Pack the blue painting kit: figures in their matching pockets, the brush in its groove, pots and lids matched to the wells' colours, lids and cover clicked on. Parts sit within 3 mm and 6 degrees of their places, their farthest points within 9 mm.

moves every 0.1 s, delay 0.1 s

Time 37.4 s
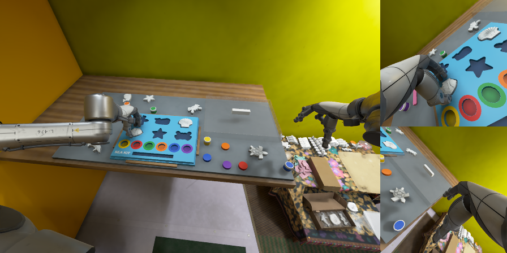C546 R604609350500600503477497597104t509490633i526612635m506613635r489543571e653552250 L443631374500600502486502401055t513486634i526415636m507415636r489456564e365568304 E515546

Lt497519499i500489500m500488500r500501506
Lt497520498i500492500m500491500r500501504
Lt498516498i500495500r500500503
Lt499507499r500500502
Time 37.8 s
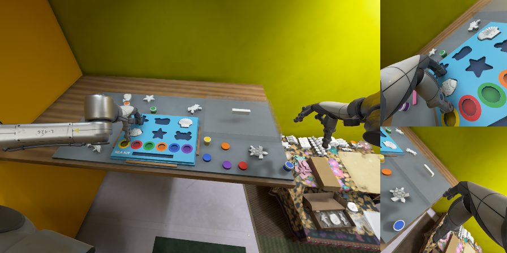C546 R604609350500600503477497597104t509490633i526612635m506613635r489543571e653552250 L443632374500600503486503401088t509507632i526403636m507403635r489457570e365568304 E515546

Lt501494501m499498500
Lt502489502
Lt502489501
Lt501495501
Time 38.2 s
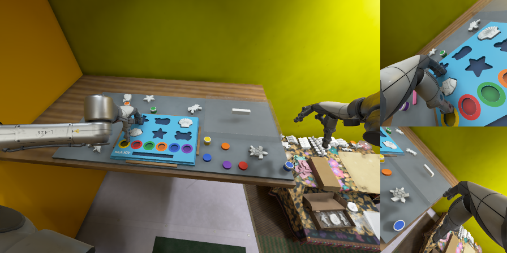C546 R604609350500600503477497597104t509490633i526612635m506613635r489543571e653552250 L443632374500600502486502401084t510502633i526403636m506401635r489457571e365568304 E515546

Lt501494501m500501500
Lt500494501i500502500m500503500
Lt500490501i500504500m500505500r500500497
Lt501486501i499506500m500506500
Lt501486500r500500497
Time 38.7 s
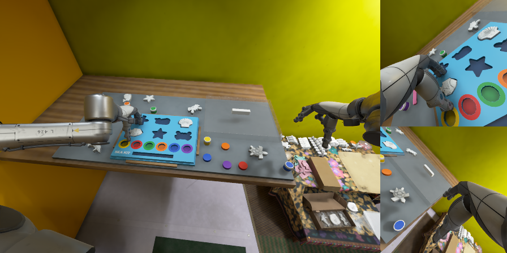C546 R604609350500600503477497597104t509490633i526612635m506613635r489543571e653552250 L443632374500600502486502401074t511496634i526406636m506406635r489457569e365568304 E515546

L500503502t500499500i500496500m500496500r500500502
L500502502t500503499r500500503
L500501502t499505499
L500498502t499505499
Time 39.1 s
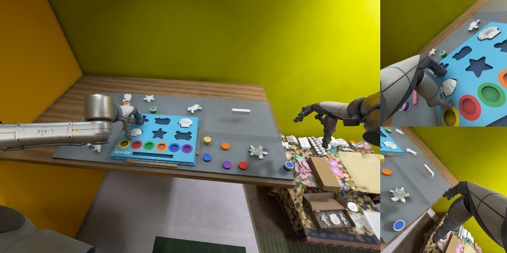C546 R604609350500600502477498597104t509490633i526612635m506613635r489543571e653552250 L443631374500600502486502401076t511495634i525403636m506403635r489457571e365568304 E515546

L499489504t500502500
L498482509500499500500
L493484522500497500500t500499501
L488490537500495500500t500499500
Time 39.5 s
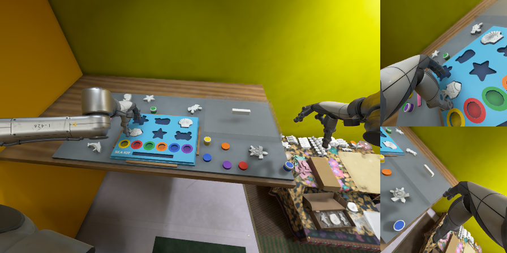C546 R604608350500600503477497597104t509490633i526612635m506613635r489543571e653552250 L441625378500600502488503401078t511497634i525403636m506402635r489457571e365564305 E515546

L484495546500494500500t500499500
L483497549500494500500
L482497549501494500500
L482498549501494501500e509498513
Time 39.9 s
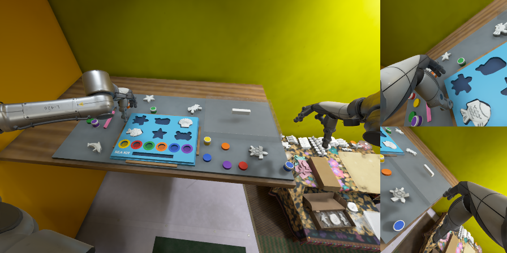C546 R604609350500600502477498597104t509490633i526612635m506613635r489543571e654552250 L434623397501600502496502400077t511496634i525403636m506402635r489457571e370566312 E515546

L482499550501494501500
L483501550501493500500
L482502550501493500500
L482503549501494501500
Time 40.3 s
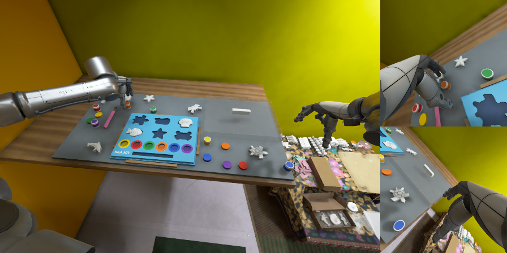C546 R604608350500600503477498597104t509490633i526612635m506613635r489543571e653552250 L427622418500600502505502400077t511496634i525403636m506402635r489457571e378568320 E515546

L483503548501494501500
L484505545501494501500
L487508537501495501500
L491509528501496501500
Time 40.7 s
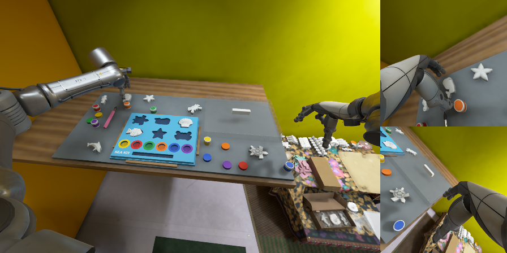C546 R604608350500600502477498597104t509490633i526612635m506613635r489543571e653552249 L420624435500600501513501401077t511496634i525403636m506402635r489457571e389571330 E515546

L495507516
hold
hold
L500502501501500500500
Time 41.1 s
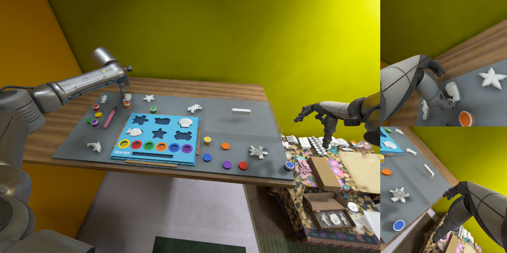C546 R604608350500600503477497597104t509490633i526612635m506613635r489543571e654552249 L419625439499600502515502401077t511496634i525403636m506402635r489457571e392572332 E515546

L500502502
hold
hold
hold
L500513500t501496500i500503500m500504500
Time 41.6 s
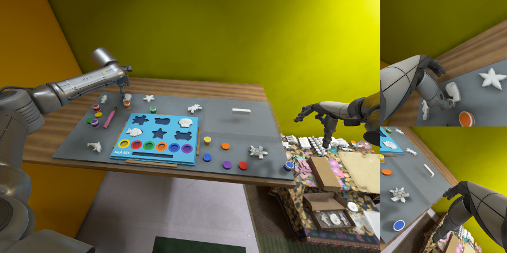C546 R604608350500600502477498597104t509490633i526612635m506613635r489543571e653552249 L419625439500600503515503401077t511496634i525403636m506402635r489457571e392573331 E515546

L500523499t501495500i500504500m500505500
L500526499t501495500i500504500m500505500e492505492
L500520500t501495500i500504500m500505500
L500516500t501495500i500504500m500505500
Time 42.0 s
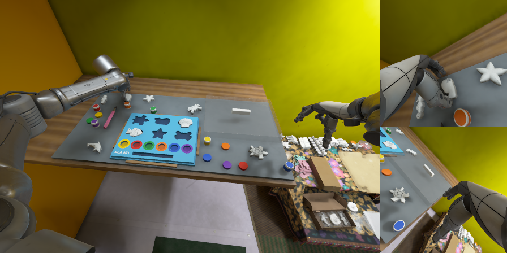C546 R604608350500600503477498597104t509490633i526612635m506613635r489543571e654552249 L419634438499600503515503401067t512490634i525407636m506408635r489457571e392576331 E515546

L501513501t501495500i500504500m500505500
Lt501495500i500504500m500505500
L500504502t500501500i500504500m500505500
Li500505500m501500500
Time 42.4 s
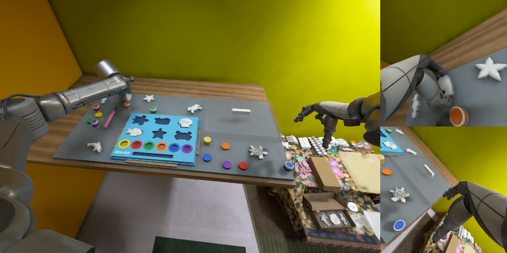C546 R604608350500600503477497597104t509490633i526612635m506613635r489543571e653552250 L419636438500600503515503401059t512488634i525412636m506413635r489457571e393577331 E515546

Li500505500
Li500505500m500499500
Lt500497501i500501500m500502500
Lt500492500i500502499m500504499r500500499
Lt501488499i500504499m500506499r500500497
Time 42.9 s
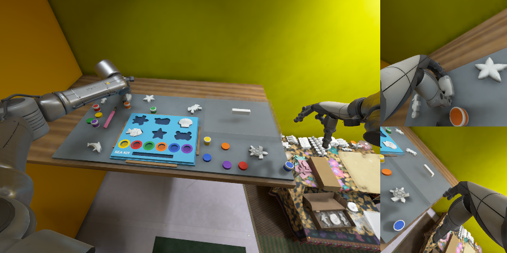C546 R604609350500600503477497597104t509490633i526612635m506613635r489543571e653552250 L419636438500600503515503401058t512488634i526415636m507413635r489457571e393577331 E515546

L500502502t501487499i499506499
L500494502t501487499m500506499r500500497
L502484501500501500500t501487499i499507500r500500497
L510476492500510500500t501488499r500500497
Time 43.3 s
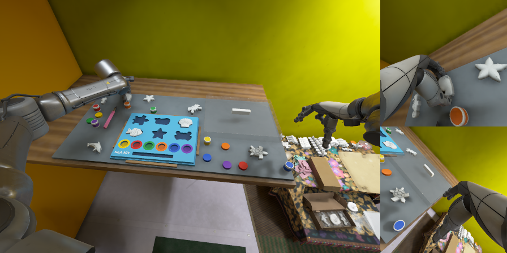C546 R604609350500600502477498597104t509490633i526612635m506613635r489543571e654552249 L419634438500600503515503401056t513486634i525415635m507413635r489457568e392576330 E515546

L521476482500520500500t501488499r500500497
L528482474500527500500t501488499r500499497
L533489471499532500500t501487499r500499497
L536494469499534500500t501487499r500499497
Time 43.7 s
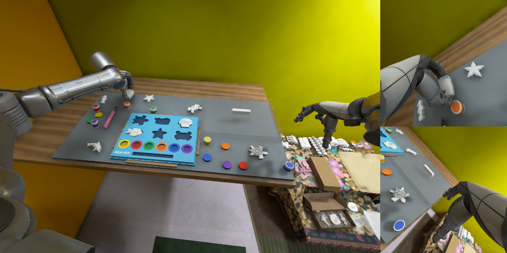C546 R604608350500600503477497597104t509490633i526612635m506613635r489543571e654552249 L428625429500600503485503401056t513486634i526416636m507413635r489456564e384569326 E515546

L537497469499535499500t501487499e482480487
L536499468499535499500t501487499r500499498e486479491
L536500468499535499500t501487499e490485493
L536502468499535499500t501487499r500498499e495492497
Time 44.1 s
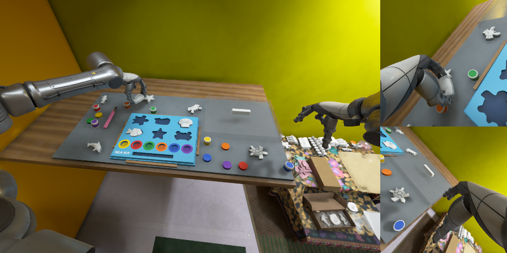C546 R604609350500600502477498597104t509490633i526612635m506613635r489543571e654552249 L442623416501600503439503420056t513486634i526416636m507413635r489455561e380564324 E515546

L537503468499535500500t501487499e498494499
L537504469499535500500t501487499
L537506469498535500500t501487499
L535507470498533499500t501487499
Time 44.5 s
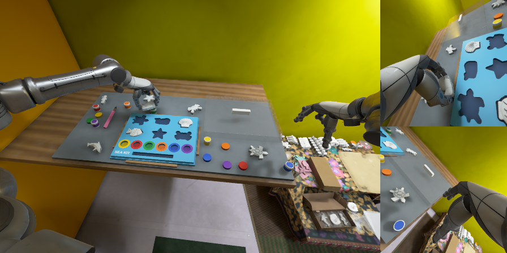C546 R604608350500600502477498597104t509490633i526612635m506613635r489543571e653552250 L457624402501600502409502460056t513486634i526416636m507413635r489453560e383565326 E515546

L532508473499530499500t501487499
L524510479499524500500t501487499
L517511486499517500500t501487499
L510508493t501487499
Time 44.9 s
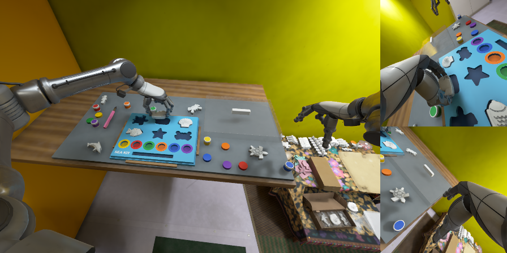C546 R604608350500600503477498597104t509490633i526612635m506613635r489543571e653552249 L469627391502600501400502498056t513486634i526416636m507413635r489453560e388569330 E515546

L503504499499503500500t501488499
Lt501487499
Lt501487499
L501503502t501487499
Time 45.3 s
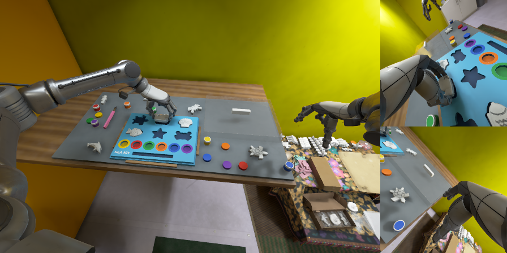C546 R604608350500600503477497597104t509490633i526612635m506613635r489543571e653552249 L470628390502600500400502503056t513486634i526416636m507413635r489453560e389570330 E515546

L501507502500499500500t501487499
L500511502t501487499
L500510502t500487499
L500508502t500487499
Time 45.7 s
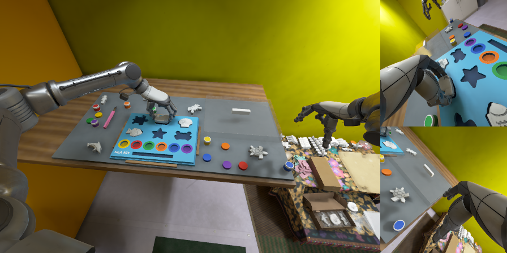C546 R604608350500600503477498597104t509490633i526612635m506613635r489543571e653552249 L471631390502600500400502502056t513486634i526416636m507413635r489453560e390571330 E515546

Lt500487499
Lt500487499
Lt500487499
Lt500487499
Lt500491499i500505499m500505499
L500504502t500497500i500502500m500502500
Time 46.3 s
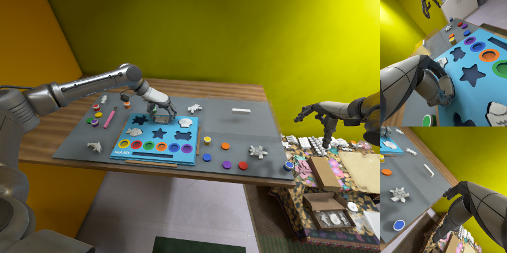C546 R604608350500600503477497597104t509490633i526612635m506613635r489543571e653552250 L471631390502600500400502502056t513486634i526416636m507413635r489453560e390571331 E515546

Lt500501500i500499500m500499500
hold
Lt500501500i500499500m500499500
Lt500502500i500499500m500499500
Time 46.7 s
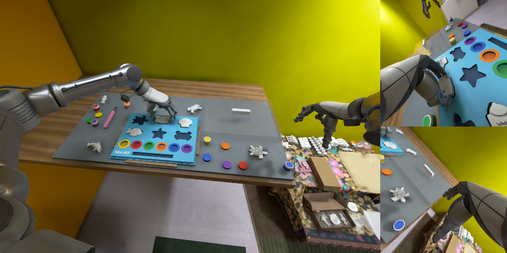C546 R604608350500600503477497597104t509490633i526612635m506613635r489543571e653552250 L471631390502600500400502502058t512487634i526414636m507412635r489453560e390571331 E515546

Lt499504500i500497500m500497500
Lt499508500i499491500m500493500r500501503
Lt499509500m500494500r500503506
Lt499508500i500495500m500497500r500503507
